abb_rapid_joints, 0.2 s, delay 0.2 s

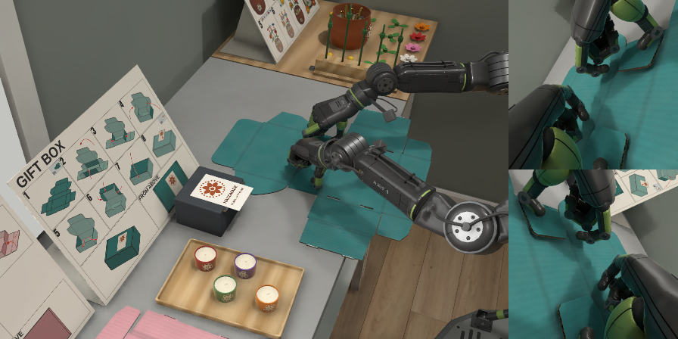R joints 48 13 -44 58 47 -42 -22, 662 -73 10, 24 2 -97, 71 67 19, 30, tips 16 16 107, 16 79 108, 6 43 74, -10 40 66, -22 39 60. L joints 47 11 -44 59 44 -41 -20, 658 50 11, 26 -4 -97, -71 67 -22, 31, tips 17 -15 107, 16 -79 108, 6 -43 74, -10 -40 66, -21 -39 59. Torso joints 456. Base. Camera 364 1099 948, 29 -70 -65, -92 -39 1
T_ROB_R: MoveAbsJ [47.6,13.3,-43.9,57.9,46.5,-42.2,-22.3], vmax, fine, tool0;
T_ROB_R: g_MoveTo 30.4;
T_ROB_R: Set_thumb [16.3,15.6,107.0];
T_ROB_R: Set_index [16.1,78.5,107.8];
T_ROB_R: Set_middle [6.1,43.5,74.1];
T_ROB_R: Set_ring [-9.9,40.4,66.3];
T_ROB_R: Set_little [-21.7,39.0,60.0];
T_ROB_L: MoveAbsJ [46.6,11.3,-43.6,58.9,43.6,-41.4,-19.9], vmax, fine, tool0;
T_ROB_L: g_MoveTo 31.3;
T_ROB_L: Set_thumb [17.2,-14.7,107.3];
T_ROB_L: Set_index [16.0,-78.6,107.8];
T_ROB_L: Set_middle [6.1,-43.4,74.1];
T_ROB_L: Set_ring [-9.8,-40.0,65.7];
T_ROB_L: Set_little [-21.4,-39.2,59.2];
Set_torso [456.5];
Set_base [0.0,0.0,0.0];

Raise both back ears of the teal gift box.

T_ROB_R: MoveAbsJ [48.0,14.8,-43.5,61.5,46.0,-45.0,-20.5], vmax, fine, tool0;
T_ROB_R: g_MoveTo 30.8;
T_ROB_R: Set_thumb [16.3,14.6,106.7];
T_ROB_R: Set_middle [6.2,43.6,73.6];
T_ROB_R: Set_little [-21.5,39.1,60.1];
T_ROB_L: MoveAbsJ [47.3,12.4,-43.4,61.6,44.5,-43.9,-19.8], vmax, fine, tool0;
T_ROB_L: Set_thumb [15.0,-14.7,107.3];
T_ROB_L: Set_index [15.5,-79.0,107.3];
T_ROB_L: Set_middle [6.2,-43.5,73.6];
T_ROB_L: Set_ring [-9.9,-40.0,65.9];
T_ROB_L: Set_little [-21.2,-39.3,59.1];
